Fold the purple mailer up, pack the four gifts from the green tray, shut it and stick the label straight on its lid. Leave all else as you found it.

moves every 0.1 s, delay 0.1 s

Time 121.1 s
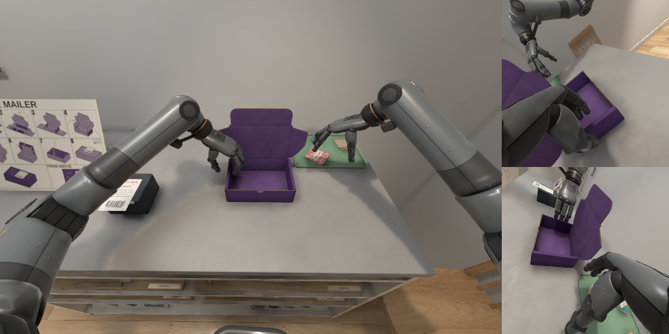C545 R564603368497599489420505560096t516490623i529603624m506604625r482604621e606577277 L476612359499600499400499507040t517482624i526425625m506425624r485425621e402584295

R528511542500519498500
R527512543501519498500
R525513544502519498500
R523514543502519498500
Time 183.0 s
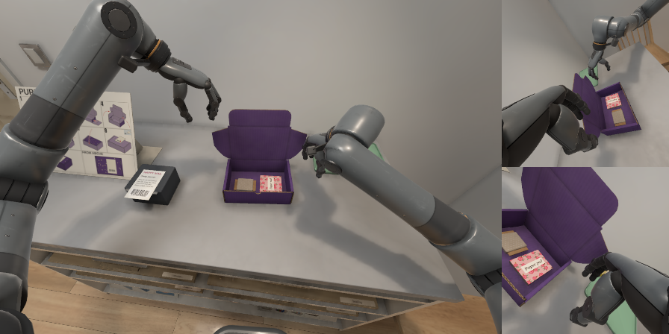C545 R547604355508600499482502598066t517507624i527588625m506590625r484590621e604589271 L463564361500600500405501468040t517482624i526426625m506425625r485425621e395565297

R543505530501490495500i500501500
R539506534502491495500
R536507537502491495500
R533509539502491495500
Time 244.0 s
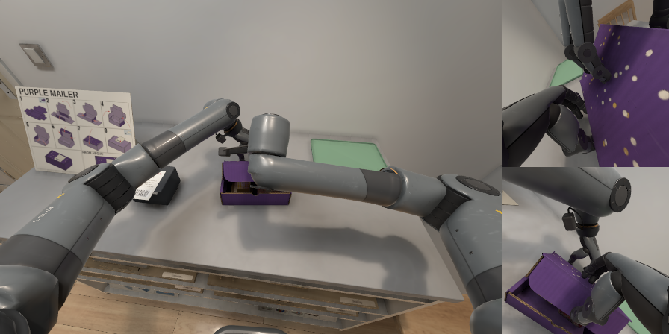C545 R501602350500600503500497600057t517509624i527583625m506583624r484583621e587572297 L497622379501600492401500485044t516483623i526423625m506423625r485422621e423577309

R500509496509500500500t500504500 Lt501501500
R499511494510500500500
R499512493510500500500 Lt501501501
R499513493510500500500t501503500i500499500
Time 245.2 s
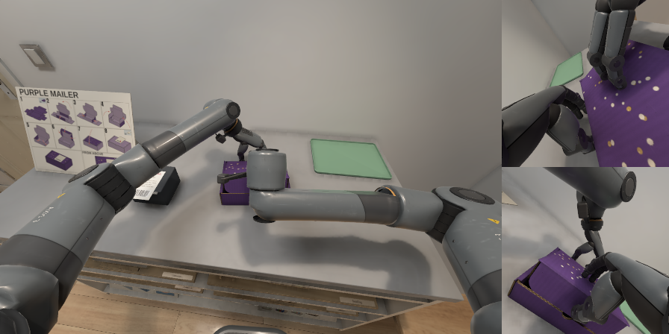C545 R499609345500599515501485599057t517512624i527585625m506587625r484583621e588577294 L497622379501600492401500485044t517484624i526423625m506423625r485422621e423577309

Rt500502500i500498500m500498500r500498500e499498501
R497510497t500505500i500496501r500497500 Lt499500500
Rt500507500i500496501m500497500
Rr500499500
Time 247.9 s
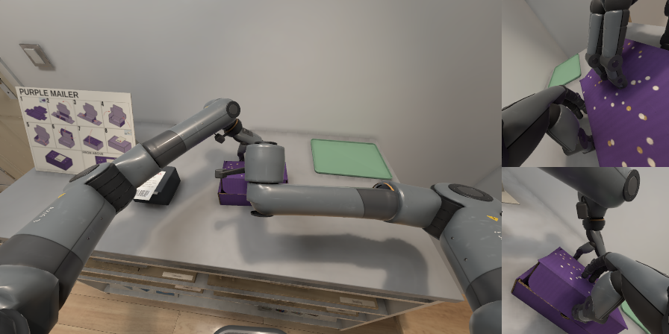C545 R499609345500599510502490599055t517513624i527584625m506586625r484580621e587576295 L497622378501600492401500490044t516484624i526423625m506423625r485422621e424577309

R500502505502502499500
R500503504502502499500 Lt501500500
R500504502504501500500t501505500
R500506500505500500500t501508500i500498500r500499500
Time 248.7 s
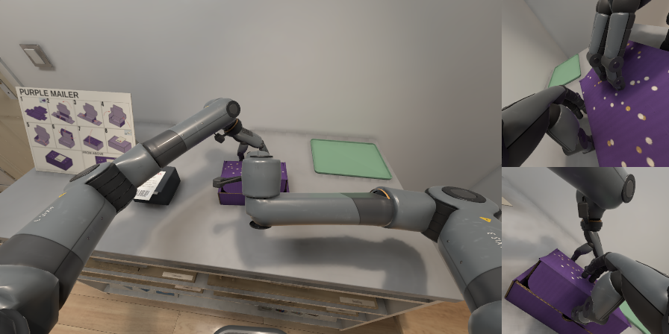C545 R499610346501598521504479598057t516511624i527584625m506586625r484580621e587578295 L497622379501600492401500490044t516484624i526423625m506423625r485422621e424576309

Rt501508500i500495500
Rr500498500
R501508500499500500500r500499499 Lt502500499
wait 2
R501506502498500500500r500499500
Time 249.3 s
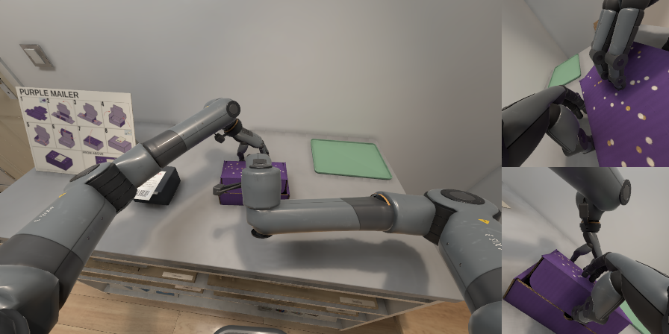C545 R499611345501596526504474596058t516512624i527585625m506587625r484581621e587579294 L497622379501600492401500490043t517483623i526423625m506423625r485422621e424576309

R501503504
R501501506497500500500 Lt501501501
R502500506
R501500504498500500500m500499500r500499500 Lt501501501
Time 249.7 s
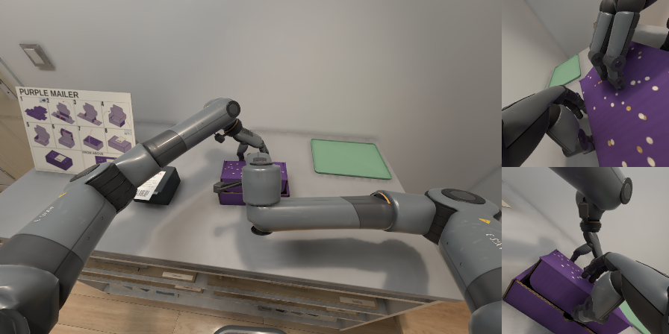C545 R499610346501597524504476597054t516512624i527582625m506585624r484580621e587578294 L497622379501600492401500490044t517483623i526423625m506423625r485422621e424576309

R501501503t501507499
R501503502498500500500t501506499i500499500m500501500
R501504502t501504500i500501500
R501506501497500499500t500503500e500497501
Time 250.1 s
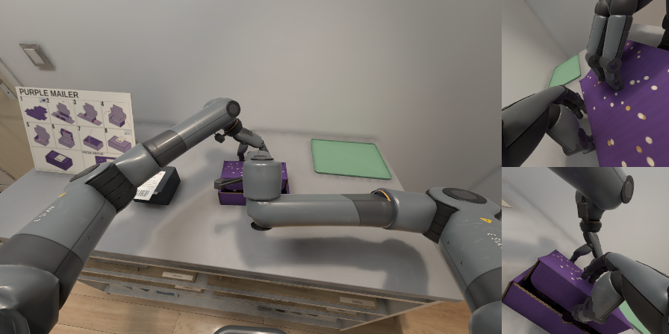C545 R499610347501597523504477597053t516513624i527581625m506584624r484580621e587578294 L497622379501600492401500490044t517484624i526423625m506423625r485422621e424576309

R501507500t500502500m500501500
R501507500497500500500
R501507500i500500501
R501505500t500503500
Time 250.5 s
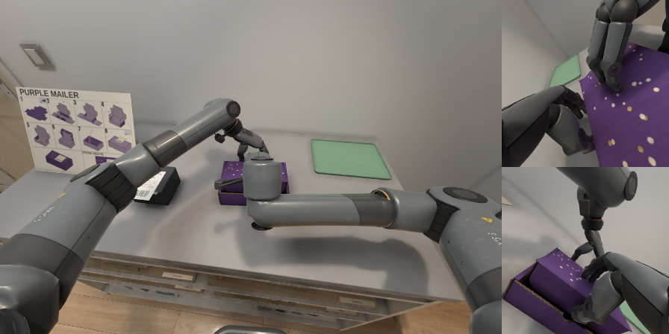C545 R499612347501598521503479598056t516511624i527583624m506585624r484580621e587578295 L497622379501600492401500490044t517484624i526423625m506423625r485422621e424576309

Rt501505500i500499500
Rt501508499i500497499m500499500
Rt501510499i500496499m500498500r500499500
R500503501t500507500i500497500m500499500
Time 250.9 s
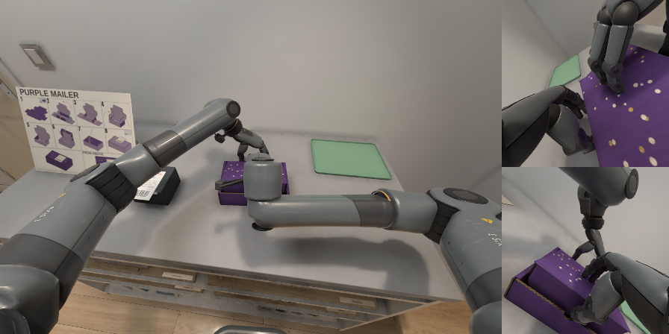C545 R499612346500598520503480598058t517510624i527584625m506586624r484580621e587578294 L497622379501600492401500490044t517484624i526423625m506423625r485422621e424576309

R500503500496500500500t500501500i500499500r500500501
R499503498495500500500t500498500i500501500m500501500r500501500
R499503497494500500500t500498500i500502500m500502500r500502500
R499502497494500500500t500501500i500500501m500499500r500500499
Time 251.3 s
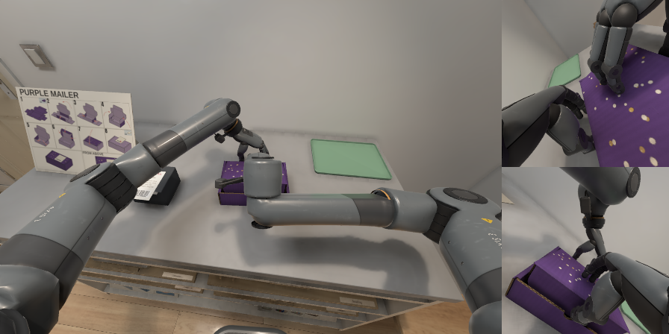C545 R499612346501598518504482598060t516509624i527585624m506587624r484580621e587578294 L497622379501600492401500490044t517484624i526423625m506423625r485422621e424576309

R499502496493500500500t500500501i500500501m500500501r500501500
R499502496493500500500t500497500i500502500m500502500r500504500
R499503496493500500500t500493500i501506500m500506500r499512500
R499504497494500500500i501506500m500506500 Lt500500499
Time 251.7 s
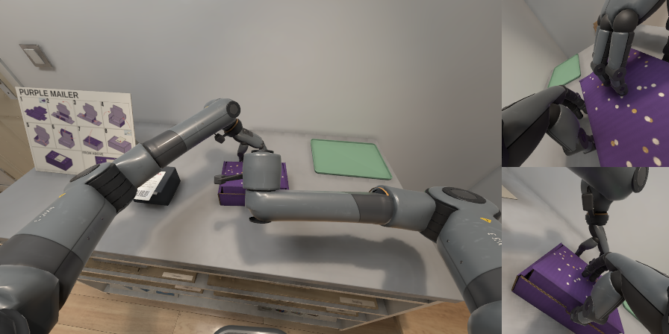C545 R499613344501600509504491599064t516508624i527587625m506589624r484582621e586578295 L497622378501600492401500490044t518484624i526423625m506423625r485422621e424577309

R499505498494500500500i501505500m500505501
R500505499495500500500m500504501r500502500
R500504500i500501500 Lt499500500
Ri500499500
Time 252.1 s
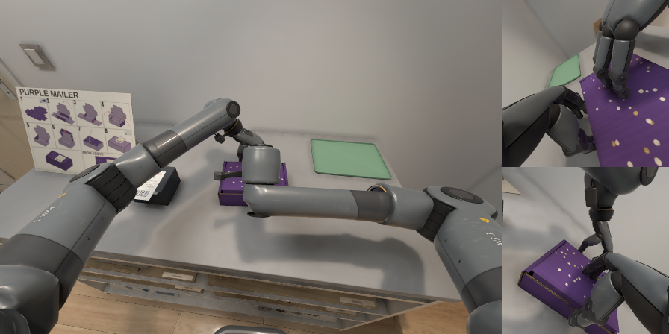C545 R499614343501600502504498600075t516502624i528594625m506595624r483592621e586578295 L497622378501600492401500490044t517484623i526423625m506423625r485422621e424577309

Ri500498500m500501501
hold
hold
R500504500
R500506500m500501500
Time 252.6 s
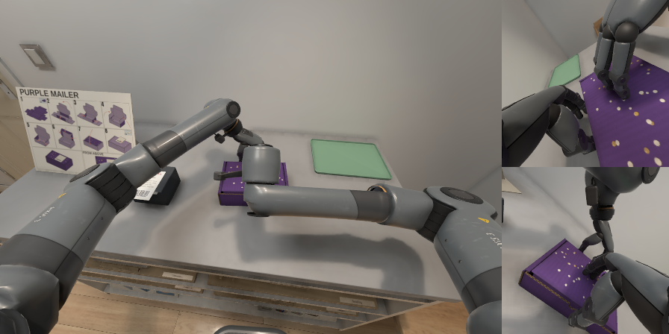C545 R499614343501600502504498600075t516502624i528592625m506595625r483592621e586578295 L497622378501600492401500490044t517484623i526423625m506423625r485422621e424577309

R500507500m500501500
R500507501m500499500
R500507500
R500507500
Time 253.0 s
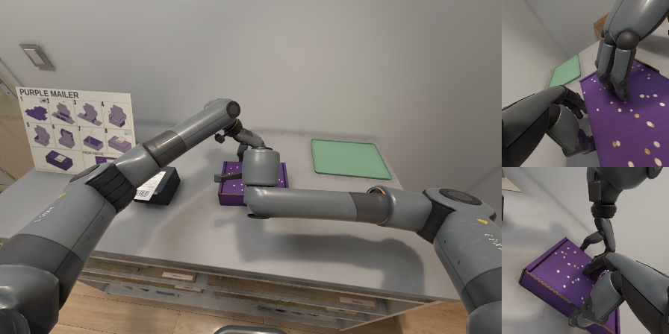C545 R499616343501600502504498600075t516502624i528592625m506594625r483592621e586579295 L497622378501600492401500490044t517484623i526423625m506423625r485422621e424577309

R500508499
R500510499
R500500501500500500500
R500500500498500500500
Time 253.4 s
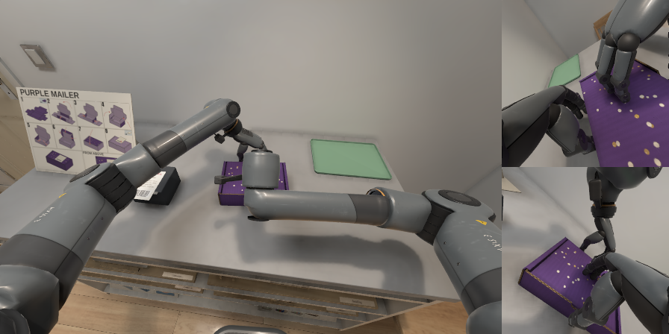C545 R499617344500600504504496600075t516502624i528592625m506594624r483592621e586580295 L497622379501600492401500490044t516484623i526423625m506423625r485422621e424577309

hold
Rm500499500
hold
R500501500m500498500
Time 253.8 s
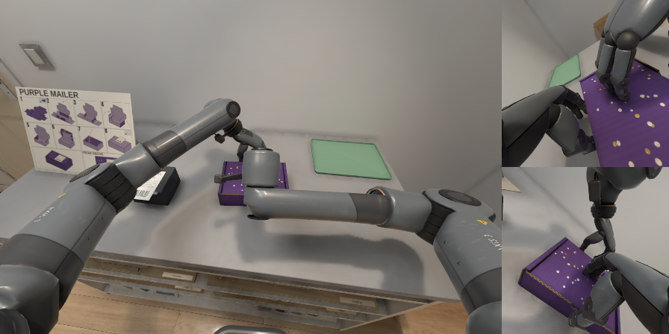C545 R499616343501600503504497600075t516502624i528592625m506595625r483592621e586580295 L497622378501600492401500490044t516484623i526423625m506423625r485422621e424577309

R500500500m500497500 L500499501
R500489499498500500500 L500487502
R500476499 L500472504t500499501i500502500m500502500r500501500
R500477500 L495468503501497499500t500493501i499507500m500508500r501507500
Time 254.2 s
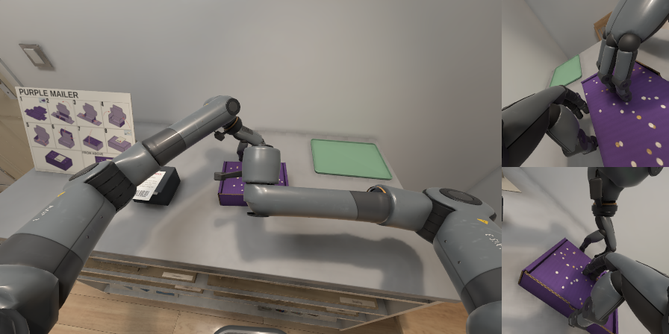C546 R499613343500600501504499600074t516502624i528592625m506592625r483592621e585579295 L497619379501600492401500490044t516484623i526423625m506423625r485422621e424576309

R500489500 L489475501503493498500t500492500i499508500r501508500
L480486500504489496500t501493499i500503500m500502500r501507500
L475494498505486495500t500499500i500501500m500501500r500500501
L473498496505484494500t500497500i500504500m500504500r500504500
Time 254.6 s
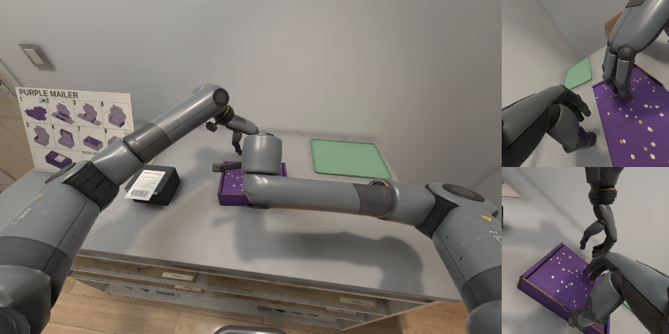C545 R499609343500600501504499600074t516502624i528592625m506592625r483592621e585577296 L491610380506600497403505478030t517476623i526430625m506429625r485430621e416574307

L473498496506484494500
L473498496506484494500t501494499i500503499m500502499e464505473
L474498496506483494500t501484496i499508498m500504498
L475498496506483495500t500501500i500499500m500501500
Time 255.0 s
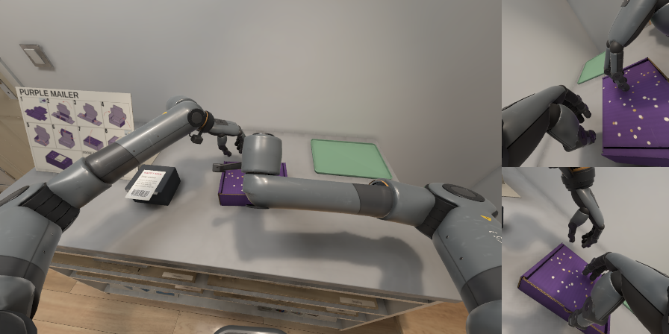C545 R499609343500600501504499600074t516502624i528592625m506592625r483592621e585577296 L480609378514599508412516456022t517472623i525434624m506433624r486433621e400578297

L475499496506484495500t500497499i500503500m500502500
L474499496506484494500t499507502i500497501m500499501
L474498496506484494500
L473498496506484494500t500504501
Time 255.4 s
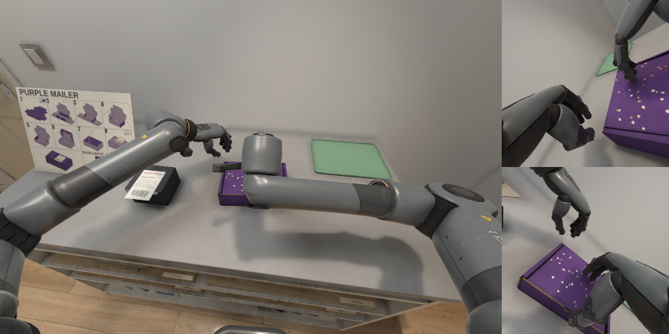C545 R499609343500600501504499600074t516502624i528592625m506592625r483592621e585577296 L469608377518596521427528438018t517470623i525435624m506435624r486434621e389580284

L472498496506484494500
L472499495506484495500
L471499495506484495500
L470499496506483495500
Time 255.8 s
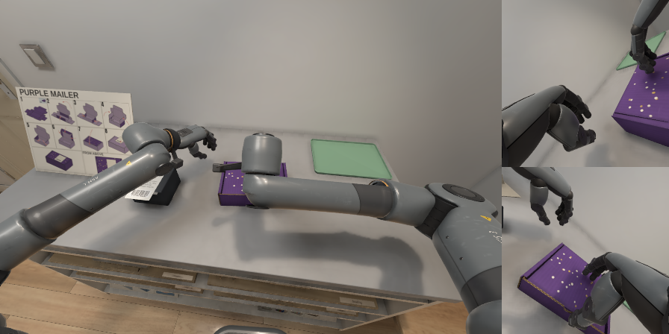C545 R499609343501600501504499600074t516502624i528592625m506592625r483592621e585577296 L457607376519592534446539426022t517473623i525434624m506434624r486434621e382584271

L469499496506483495500
L468499497506483494500
L467500497506484494500
L476500497504489497500
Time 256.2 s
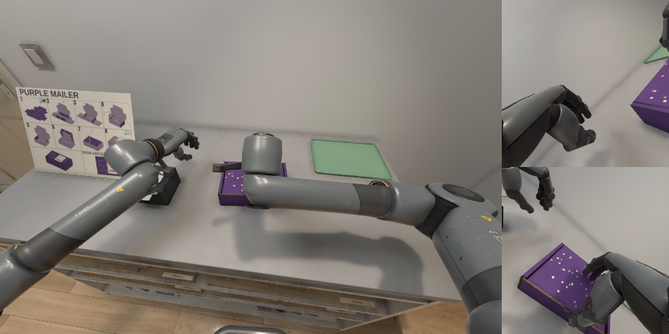C545 R499609343501600501504499600074t516502624i528592625m506592625r483592621e585577296 L444606374517587547469550419022t517473623i525434624m506434624r486434621e382593258

L489501499502495499500
hold
hold
hold
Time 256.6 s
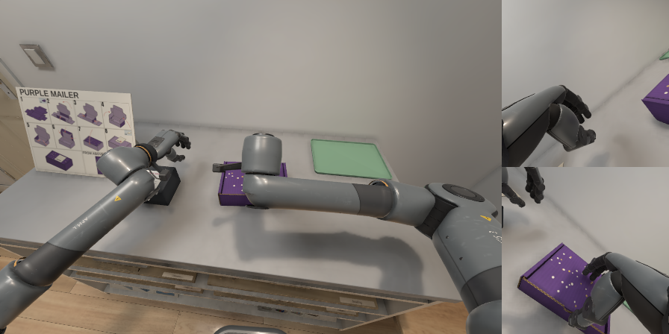C545 R499609343501600501504499600074t516502624i528592625m506592625r483592621e585577296 L439606374516585551476553419022t517473623i525434624m506434624r486434621e384598252

hold
L501499499
L501499498
hold
hold
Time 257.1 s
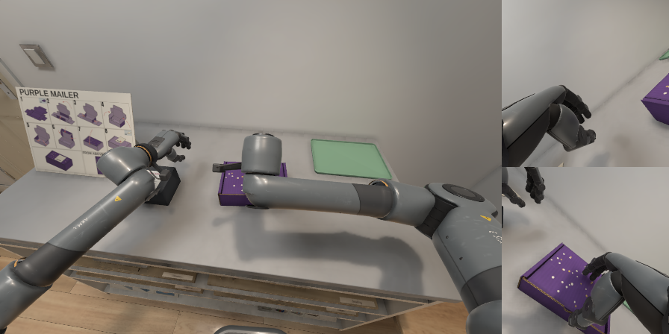C545 R499609343501600501504499600074t516502624i528592625m506592625r483592621e585577296 L439606373516585551475553419022t517473623i525434624m506434624r486434621e384598252

hold
B494500500
B482500500
B466500500
B453500500
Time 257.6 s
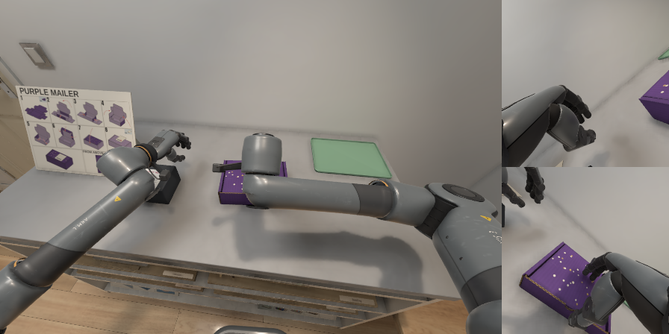C546 R499610343501600500504500600074t516502624i528592625m506592625r483592621e585577294 L439606373516585550475553419022t517473623i525434624m506434624r486434621e384598250

B446500500
B444500500
B449500500
B458500500
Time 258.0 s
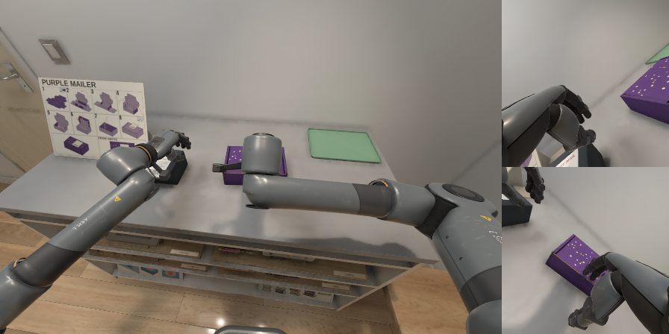C545 R499609343501600501504499600074t516502624i528592625m506592625r483592621e585577297 L439605374516585551475553419022t517473623i525434624m506434624r486434621e384598253

B472500500
B487500501
B498500511
B501500529
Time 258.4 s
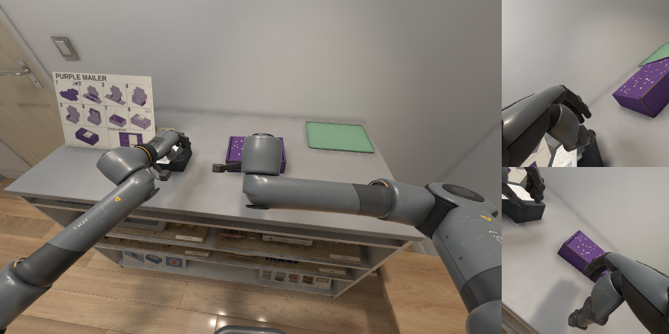C545 R499609344501600501504499600074t516502624i528592625m506592625r483592621e585577297 L439605374516584551475554419022t517473623i525434624m506434624r486434621e384598254

R499501502 B501500547
R497499498500499500500 L497499498500500500500 B500500554
B500500548
B500500532
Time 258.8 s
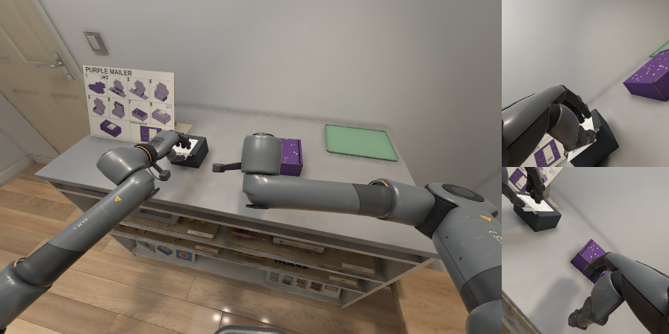C546 R499609343500600501503499600074t516502624i528592625m506592625r483592621e585577296 L439606373516585550475553419022t517473623i525434624m506434624r486434621e384598252

hold
R504501501 L504500501
hold
R500499499
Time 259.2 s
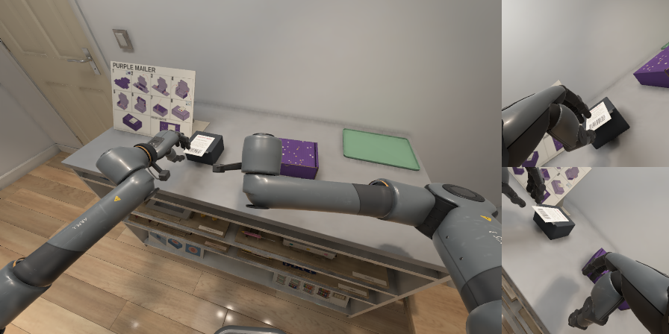C546 R499609343500600501503499600074t516502624i528592625m506592625r483592621e585577295 L439606373516585550475553419022t517473623i525434624m506434624r486434621e384598252

hold
hold
hold
hold
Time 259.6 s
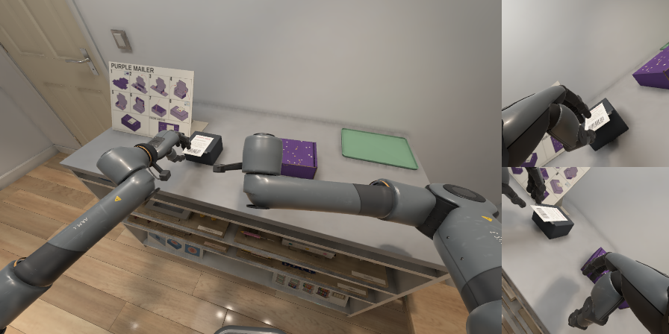C545 R499609343500600501503499600074t516502624i528592625m506592625r483592621e586577296 L440606373516585550475553419022t517473623i525434624m506434624r486434621e384598252

hold
hold
Le497496500
Le490485502
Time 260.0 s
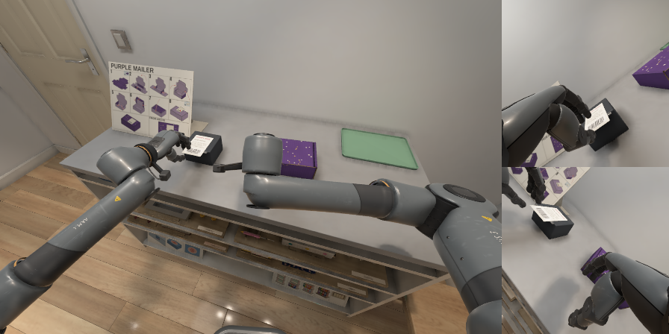C545 R499609343500600501503499600074t516502624i528592625m506592625r483592621e585577296 L440606373516585550475553419022t517473623i525434624m506434624r486434621e384598252

Le484474504
Le482469505
Le485470505
Le487471505
